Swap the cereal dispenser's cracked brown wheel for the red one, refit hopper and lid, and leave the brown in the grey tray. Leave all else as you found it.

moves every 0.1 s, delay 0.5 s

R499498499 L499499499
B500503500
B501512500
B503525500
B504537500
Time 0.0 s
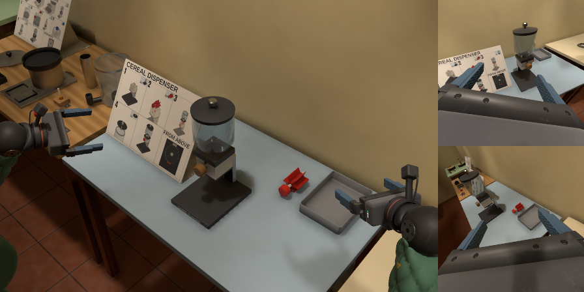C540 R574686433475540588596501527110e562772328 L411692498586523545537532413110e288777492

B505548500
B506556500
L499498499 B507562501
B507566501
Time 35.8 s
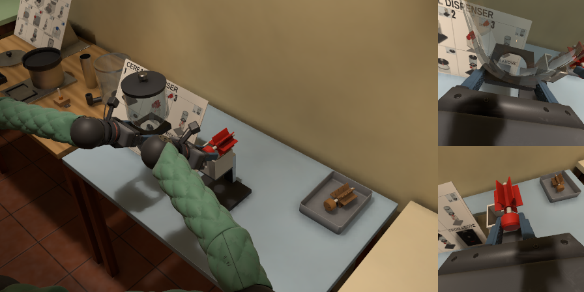C540 R488719501557556561573501431032e508684353 L440716525558550564574500432090e294707541

R493498504
R489499509
R486500512499499500500
R486503512
R488505509
R492509504
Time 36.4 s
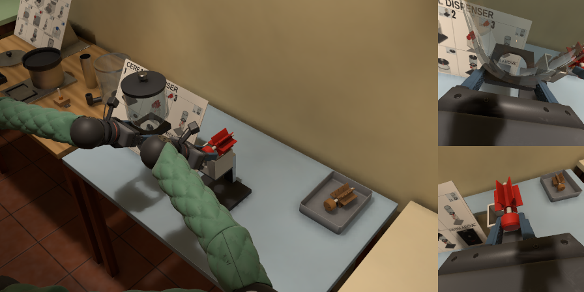C540 R487719502557556561573501431032e508682354 L440716525558550564574500432090e294707541

R496512501e501503510
R498515499
R499516499
R498518499
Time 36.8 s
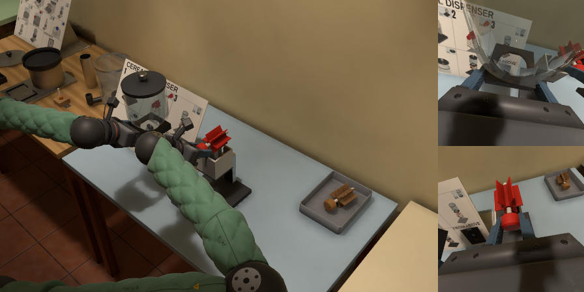C540 R482720506556556560573500432032e507674361 L439716525558550564574500432090e294707541

R498520499
R498520500
R499520499
R498518499
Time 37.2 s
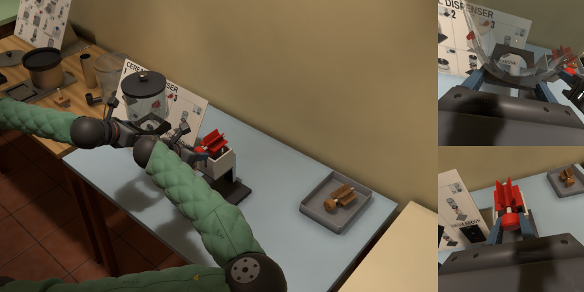C540 R481727507556556561573500432032e508676363 L440716524558550564574500432090e294707541

R498515499
R498508499
R499504500
hold
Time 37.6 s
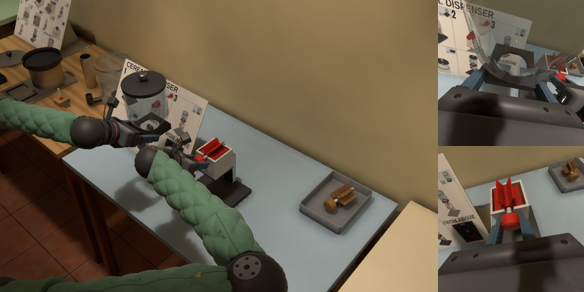C540 R481735507557556560573500431032e508678365 L440716525558550564574500432090e294707541

hold
R498498499
hold
R498498499500500500534
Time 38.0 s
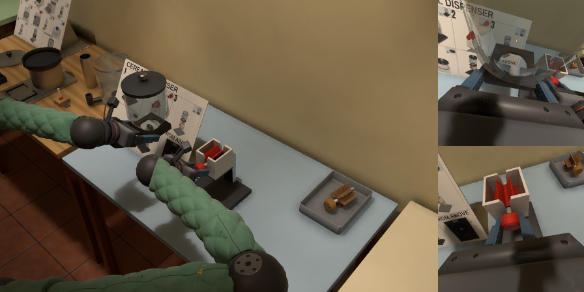C540 R481741507556556560573500432032e508679367 L440716525559550564574500432090e294707541

hold
hold
hold
hold
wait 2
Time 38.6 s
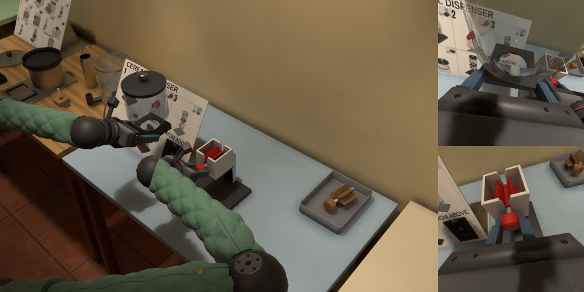C540 R481741507557556560573500432036e508679367 L440716525558550564574500432090e294707541

R496496496
R493495492
R490492485
R491489479
R497488473
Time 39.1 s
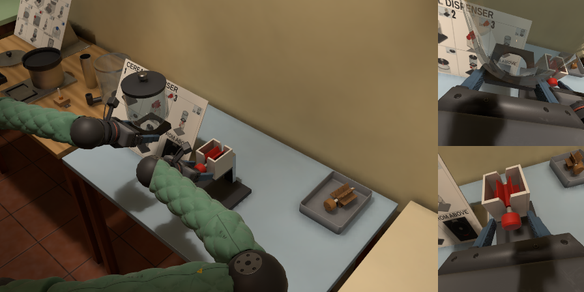C540 R481741507556556560573500432066e508679367 L440716525558550564574500432090e294707541

R507489468
R517491465
R525491464
R527492465
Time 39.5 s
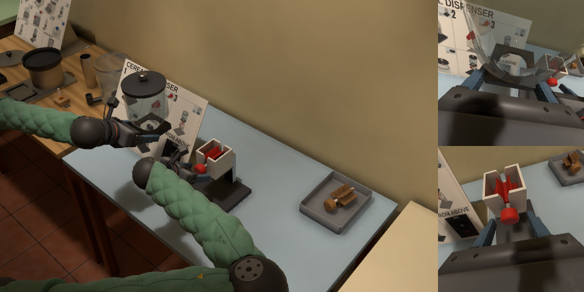C540 R478738501556556560573500432066e509681362 L440716525559550564574500432090e294707541

R528492466e490572455
R529492465e485568457
R532492462500500499500e479565459
R534490460e475565463 L500497499
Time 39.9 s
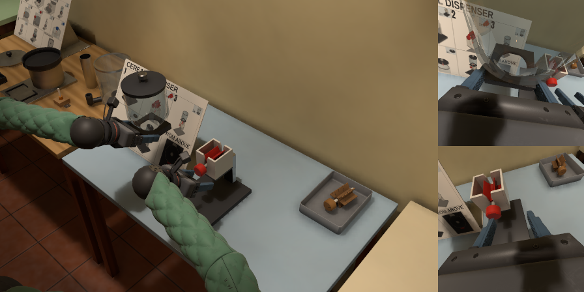C540 R484735488556556561573500432066e509703342 L440716524559550564574500432090e294707541

R535490458e472564468 L505498497
R533491460 L512500496
R529492465 L523501494
R523493473 L532503492
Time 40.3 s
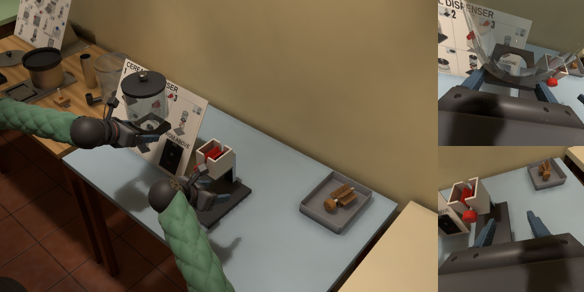C540 R497733474556556561574500432066e503733324 L439716525558550564574500432090e294708541

R516495480 L541504490
R508496489 L545505489e547502483
R502497495 L546505488e548502481
L545505488e546501479
